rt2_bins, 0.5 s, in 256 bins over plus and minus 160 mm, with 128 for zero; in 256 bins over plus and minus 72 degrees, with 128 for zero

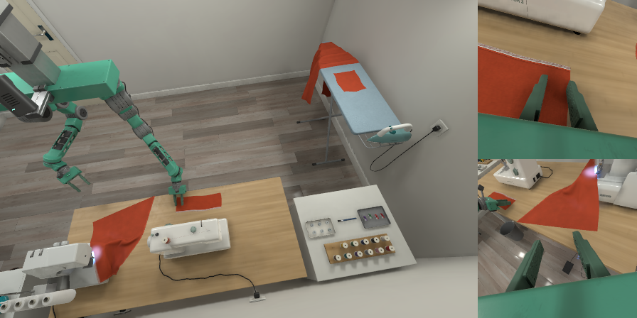R 341 -138 199, 63 53 -57, 64 -77 0, 55. L 498 413 10, 82 -7 -57, -8 -100 0, 35. Base. Camera 938 821 1377, -47 4 -88, 15 99 -4

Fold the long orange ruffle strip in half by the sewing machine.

0 128 128 128 128 128 128 120 128 128 127 128 128 127 210 128 128 128
